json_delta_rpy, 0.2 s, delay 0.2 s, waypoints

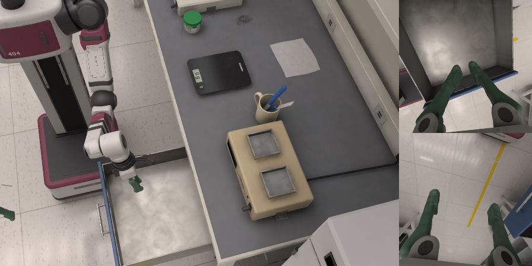R 562 -212 218, 0 0 -100, 0 100 0, 100. L 548 236 199, 29 18 -94, 96 1 29, 16. Camera 1093 244 1530, -45 16 -88, 26 96 4

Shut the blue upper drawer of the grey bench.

{"right": {"position": {"x": 0.5, "y": 0.8, "z": 0.1}}, "left": {"position": {"x": 0.8, "y": -95.4, "z": -26.3}, "rotation": {"roll": -14.5, "pitch": 8.5, "yaw": -1.8}}}
